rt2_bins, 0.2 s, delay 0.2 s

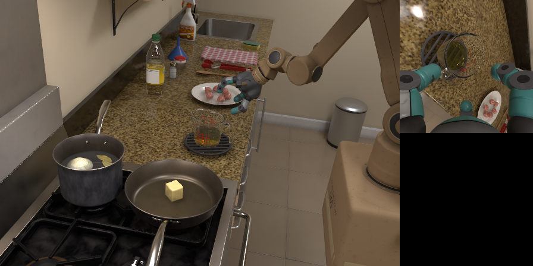R 533 -278 1116, 66 -4 -75, 39 -83 39, 80, tips 0 -51 119, 44 25 120, -44 25 120. Camera 410 1077 1728, 14 -86 -49, -98 -20 6

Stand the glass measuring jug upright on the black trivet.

0 111 133 139 127 114 128 30 128 122 128 133 131 128 123 131 128
